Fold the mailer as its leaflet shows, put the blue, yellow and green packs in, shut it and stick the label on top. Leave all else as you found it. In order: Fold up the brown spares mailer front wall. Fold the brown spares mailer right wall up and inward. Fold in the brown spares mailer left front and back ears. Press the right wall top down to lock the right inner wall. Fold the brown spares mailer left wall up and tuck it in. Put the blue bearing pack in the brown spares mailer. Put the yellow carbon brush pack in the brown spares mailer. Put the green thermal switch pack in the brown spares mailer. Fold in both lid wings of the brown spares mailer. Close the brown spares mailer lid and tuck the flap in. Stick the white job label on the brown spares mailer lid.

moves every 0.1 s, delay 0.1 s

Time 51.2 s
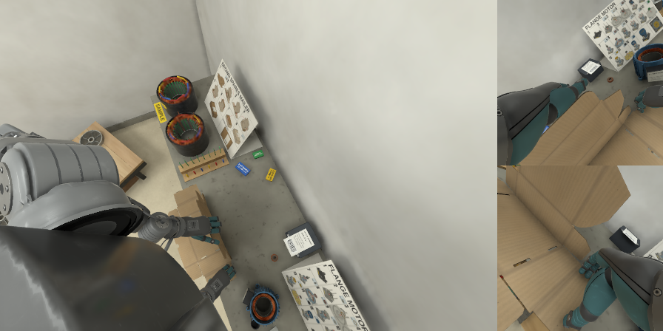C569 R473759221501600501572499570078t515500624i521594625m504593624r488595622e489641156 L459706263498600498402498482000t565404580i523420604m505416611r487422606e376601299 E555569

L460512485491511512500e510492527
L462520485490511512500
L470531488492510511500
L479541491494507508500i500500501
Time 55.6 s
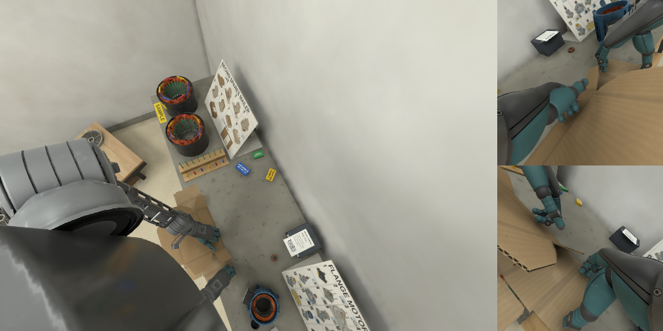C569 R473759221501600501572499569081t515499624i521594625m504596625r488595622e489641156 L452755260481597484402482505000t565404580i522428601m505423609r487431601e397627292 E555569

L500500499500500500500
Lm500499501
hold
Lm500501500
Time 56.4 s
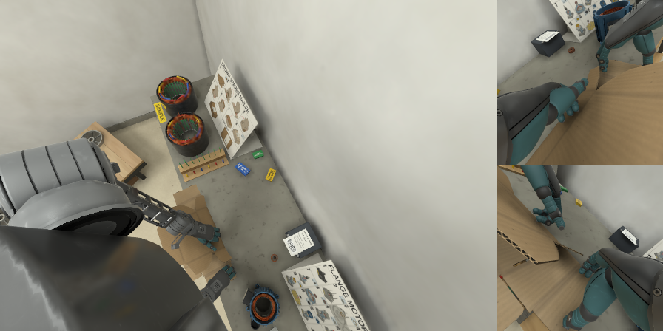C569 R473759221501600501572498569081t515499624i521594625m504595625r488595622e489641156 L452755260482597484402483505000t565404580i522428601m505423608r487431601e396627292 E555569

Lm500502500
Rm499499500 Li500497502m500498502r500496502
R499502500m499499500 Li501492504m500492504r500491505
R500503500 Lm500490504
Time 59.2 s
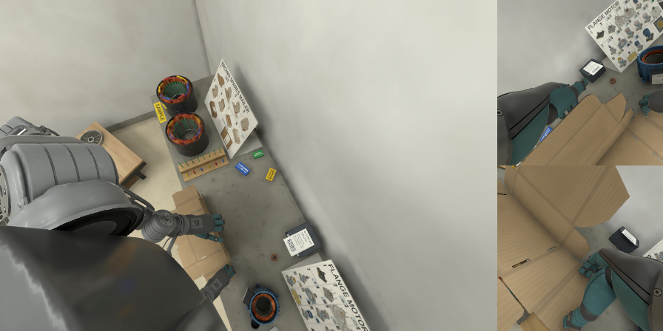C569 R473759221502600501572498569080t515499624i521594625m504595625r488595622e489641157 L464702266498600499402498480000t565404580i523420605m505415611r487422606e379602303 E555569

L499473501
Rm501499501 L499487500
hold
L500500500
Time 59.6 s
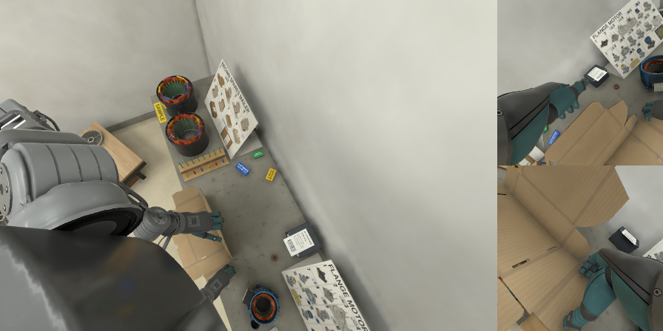C569 R473759221502600501572498569080t515499624i521594625m504595626r488595622e489641157 L465691266498600499402498480000t565404580i523420605m505415611r487422606e379596309 E555569

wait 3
L499500501
Rt503506501
hold
Rt503506500 L500500501
hold
hold
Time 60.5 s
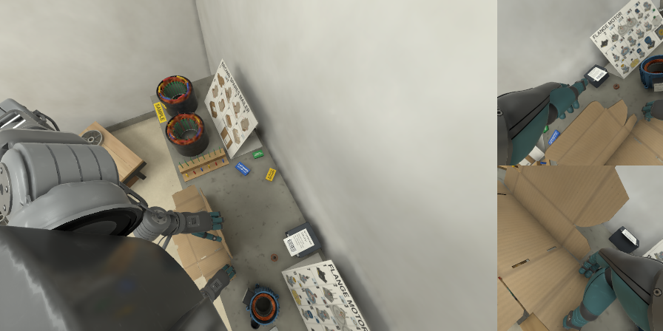C569 R473759221502600501572498569080t515499624i521594625m504595625r488595622e489641157 L465691266498600499402498480000t565404580i523420605m505415611r487422606e379596309 E555569

Lt509511506i499497507m499499502
Rt503506501 Lt511538524i499488516m499495506r500498504
Lt493569539i498475516m499490509r500486512
Lt455587537i499478510m500483511r501477514
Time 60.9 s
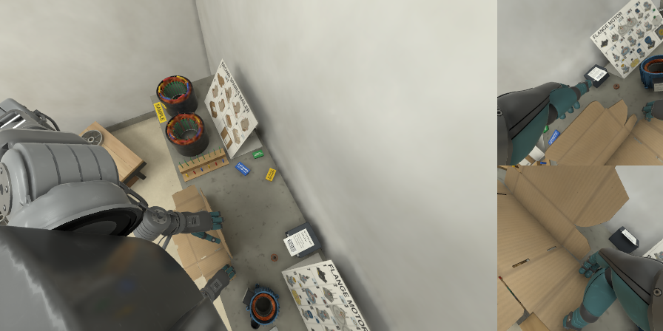C569 R473759221502600501572498570081t515499624i521594625m504595625r488595622e489641157 L465691266498600499402498480000t573417589i523414614m505413614r487421607e379596309 E555569

Lt447567521i499492504m500488507r501478510
Rm500498500 Lt455542504r501489503
Lt480519497i499501501m500496501r500496501
Lt491509498r500497500
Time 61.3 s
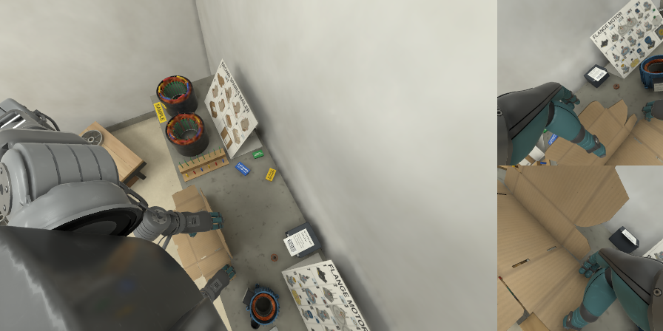C569 R473759221502600501572498569081t515499624i521594625m504595625r488595622e489641157 L465691266498600499402498480092t524504626i521395625m504397625r488396622e379596309 E555569

Rt504507501m501498501
R499503498t502506501i500498500m500498501r500495500 L497500499t498492501i500506501m500509500r500508500
R498493498t501516501i500491501m500495501 L487501493501501496500t499484501i500512501m500512500r500512500e500494505
R495481499499497500500t501527500i499485501m500491501 L474502486502503492500t500485501m500512500r500511500e501489510
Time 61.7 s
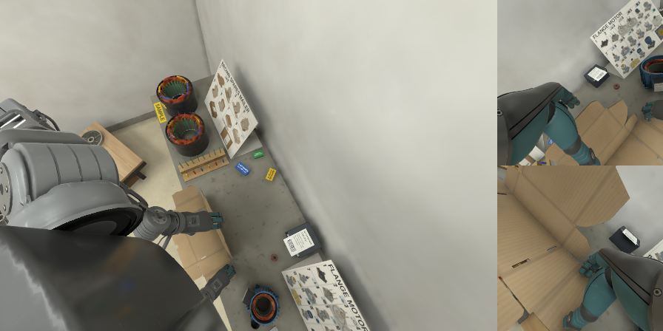C569 R473759221501600501572499570080t515499624i521594625m504595625r488594622e489641156 L464691266498600500402498480096t515510623i521398625m504396625r488395622e379596309 E555569

R491469504499490499500t501531496i499481499m500489499 L462503479502505488500t500488500i500507499m500512500r500511500e502487512
R487465508499482497500t499491500i500504500m500499500r500499500 L454505477502507487500t500488500i500507499m500512500r500512500e504491511
R489473509499483497500t499480500 L461507483501507489500t500486500i500509499m500512500r500512500e504496508
R494487505 L480505493t500488500i500510500m500512500r500512500e503500504
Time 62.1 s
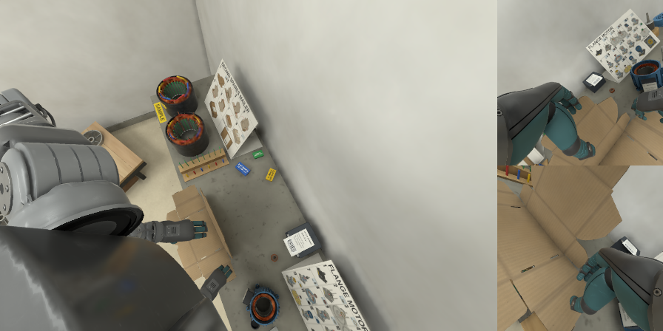C569 R469748222503600500562499578041t516526624i520578625m504585625r488590622e489639146 L451692259513599502402513487065t515492624i521411626m504413625r488412622e380591314 E555569

R500497502500498500500 L497502499500501498500t500490500i500512500m500512500r500512500
L501500500t500498500i500512500m500505500r500507500
Lt500498500i500505500m500505500r500505500
R500500500 L500500500t500501500m500501500r500503500
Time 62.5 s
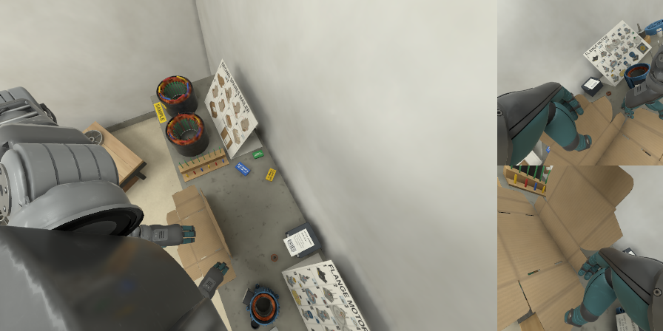C569 R468745223504600499556498583069t515505624i521589626m504589625r488590622e489638143 L446694257518598502402518490038t515479625i521425626m504427625r488426622e381591315 E555569

Lt500493498i500503499m500503499
R499499500500499500500 L498501500500501499500t500498500i500503500m500501500
R493486507499487499500 L474513501500507494500t500494499i500504500m500502500e508502510
R484469515497473497500 L442528504500516488500t500501501i500501501m500500501e511506511
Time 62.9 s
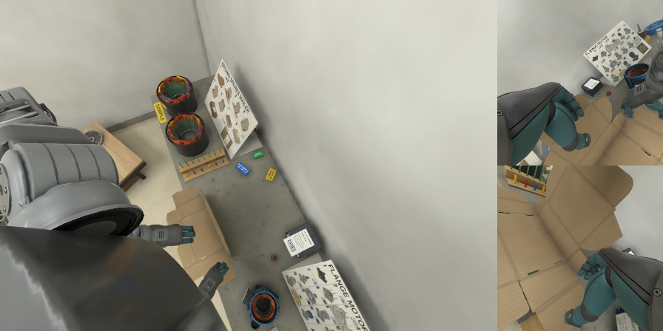C569 R468744223504600499555498583070t515504624i521589626m504589625r488590622e489638143 L446694257518598501402518491031t515475624i521429625m504429625r488429622e381591315 E555569

R481462520497467496500 L430534507500520486500e508509505
R483467522499470497500 L440532508499519489500
R490476525499473498500 L457530509499515492500
R492483530500475499500 L468530511499512494500
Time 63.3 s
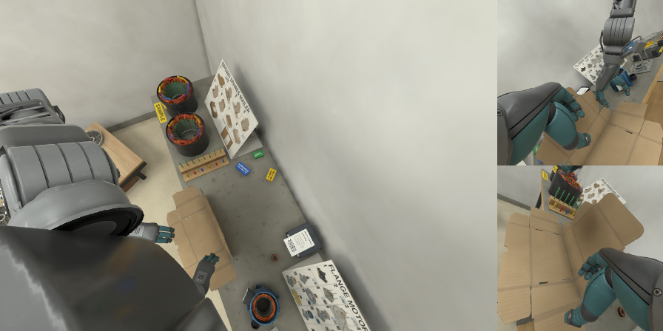C569 R461731231509600499519500598070t515504624i521589626m504589625r488590622e492637138 L422705260534594495407534513032t515476625i520430626m504429626r488429622e384595317 E555569

R492487535500475500500e523514523 L476528510499509495500
R493489537500475501500e529515532 L484526509499507496500
R495490537500476501500 L491518506499505498500
R495492534500478501500
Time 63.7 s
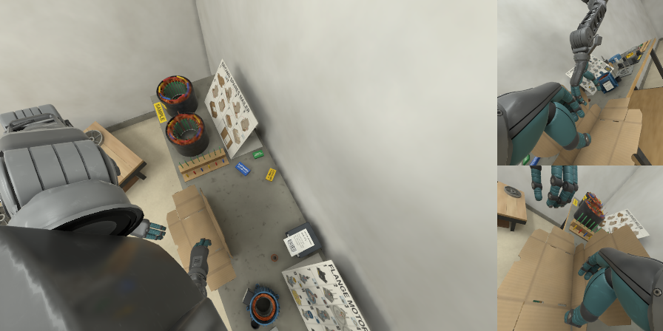C569 R458725244510600502483500599070t515504624i521589626m504589625r488590622e500642147 L412716263540591488413542526032t515476625i520430626m504429626r488429622e385603312 E555569

R496495524500484501500 L499502501
hold
R499500501
L500500499
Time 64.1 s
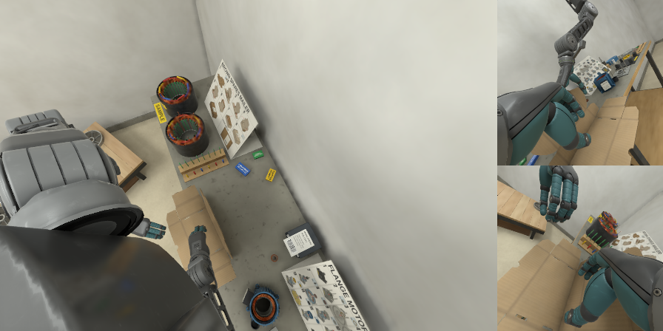C569 R457723254509600504462500592070t515504624i521589626m504589625r488590622e508645158 L411719264540591487414542527032t515476625i520430626m504429626r488429622e386605311 E555569

hold
hold
L500501500
R500504500e501505500 L500505500e499504499
R500511500e501512500 L500511500e499511499
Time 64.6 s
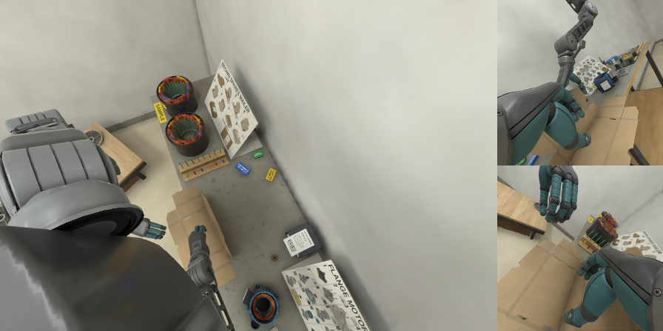C569 R457723254508600504462500592070t515504624i521589626m504589625r488590622e508645158 L411719264540591487413542527032t515476625i520430626m504429626r488429622e386605311 E555569

R501519500e501519500 L500518500e500518500
R500524500e500522501 L500523500e501524499
R500527500e499523502 L501528500e501527497
R500526500e499522501 L500527499e501526497
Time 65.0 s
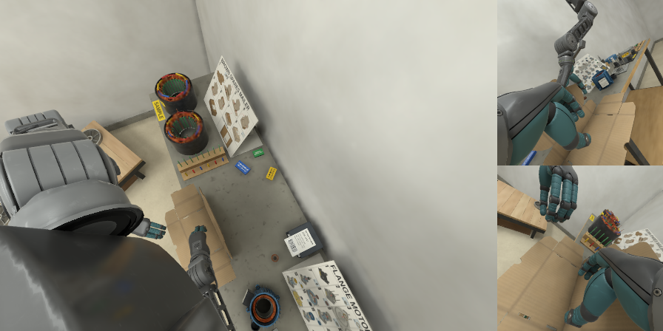C569 R455727254508600504461500592070t515504624i521589626m504589625r488590622e508648158 L409722264540591487413542526032t515476625i520430626m504429626r488429622e383608310 E555569

R500524500e500522500 L500524500e500523499
R500522500e500522500 L500521500e500521501
R500521500e500522500 L500520500e500521501
R501522499e500521500 L500521500e500522500
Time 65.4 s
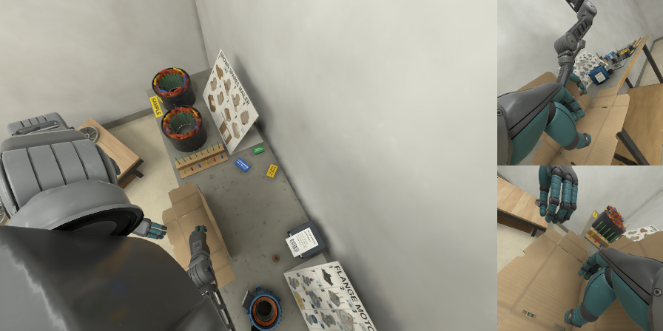C568 R460726257508600504461500592070t515504624i521589626m504589625r488590622e513646162 L415722267540591487413542526032t515476625i520430626m504429626r488429622e389607313 E555569

R500521499e500521500 L500521501e500521500
R500520500e500521500 L500521500e500521500
R500520500e500521500 L500521500e500521500
R500520500e500521500 L500520500e500520500
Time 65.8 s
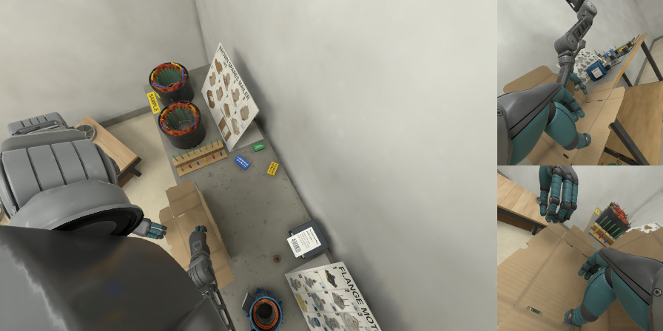C569 R453727254508600504461500592070t515504624i521589626m504589625r488590622e505648159 L407723264540591487413542527032t515476625i520430626m504429626r488429622e382609309 E555569

R500516500e501521499 L500516500e499517503
R500509500e501516498 L500508500e499510504
R500503500e501507499
L500500500
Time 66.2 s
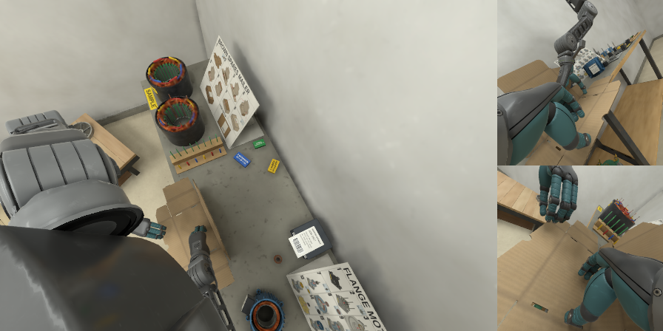C568 R450723255508600503463500593070t515504624i521589626m504589625r488590622e502645159 L404718266540591487414542528032t515476625i520430626m504429626r488429622e380604313 E555569

hold
hold
L500502500500500499500
L499510499500500497500
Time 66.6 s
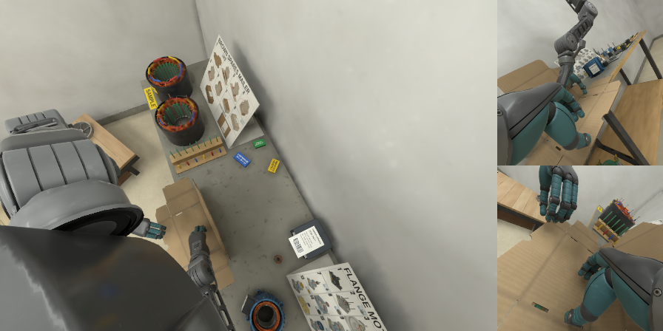C568 R450722255508600503463500593070t515504624i521589626m504589625r488590622e502644159 L404718266540591487414542528032t515476625i520430626m504429626r488429622e380604313 E555569

L499518497499500496500
L503519498499500496500
L506514502
L507508506500501499500
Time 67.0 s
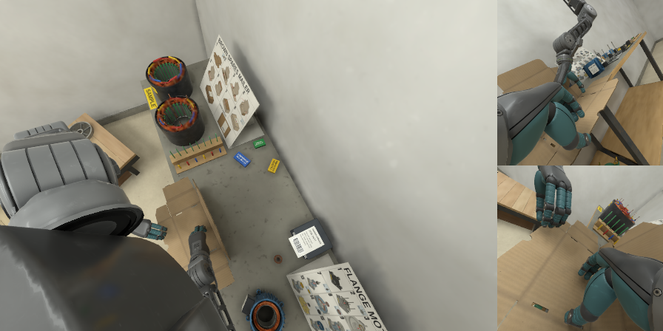C568 R450722255508600503463500593070t515504624i521589626m504589625r488590622e502644159 L405723265544588486416547527032t515476625i520430626m504429626r488429622e381610308 E555569

L506503507500502500500
L507501507500503500500e506500510
L507500506500503500500e507500511
L508500507500503500500
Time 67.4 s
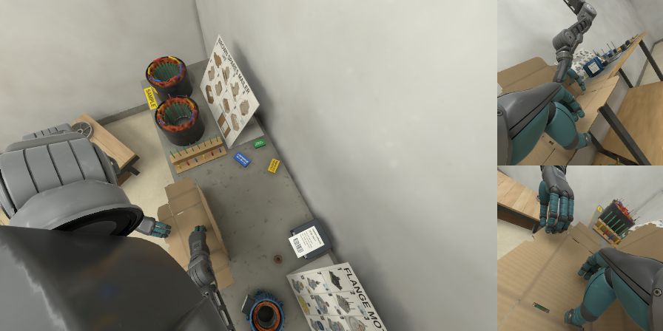C568 R450722255508600504463500593070t515504624i521589626m504589625r488590622e502644159 L407725268545588485417547529032t515477625i520430626m504429626r488429622e383612309 E555569

L506500506
L503500504500501500500
hold
hold
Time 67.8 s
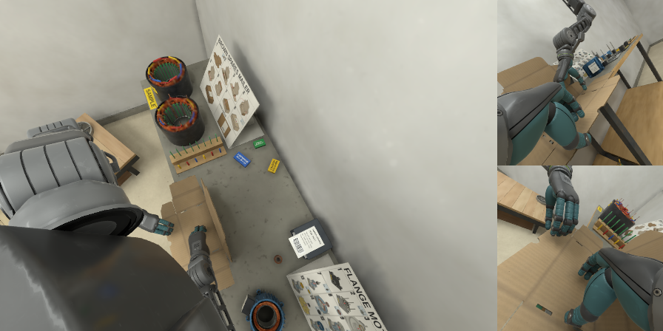C568 R450722255508600504463500593070t515504624i521589626m504589625r488590622e502644159 L410725270544588483418547532032t515477625i520430626m504429626r488429622e385611312 E555569

hold
hold
hold
L501500499
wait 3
